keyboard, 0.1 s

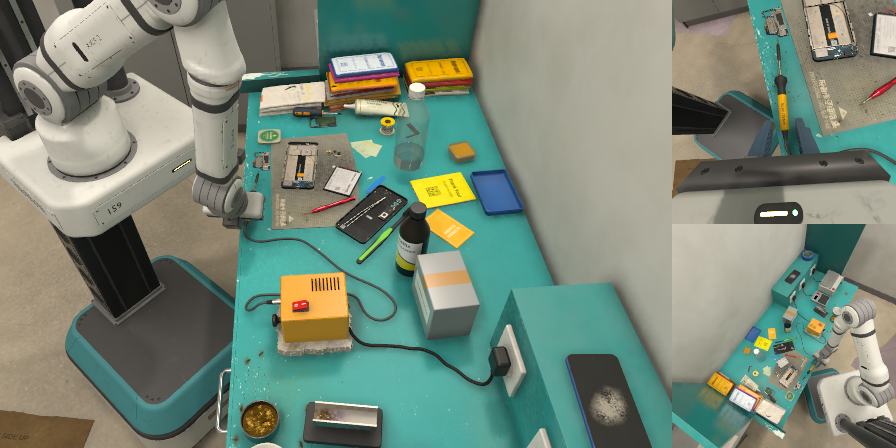R -197 843 788, 4 85 52, 100 0 -9, 32. Camera 869, 0 74 67, 100 0 0

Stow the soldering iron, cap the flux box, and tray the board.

> f2 w1
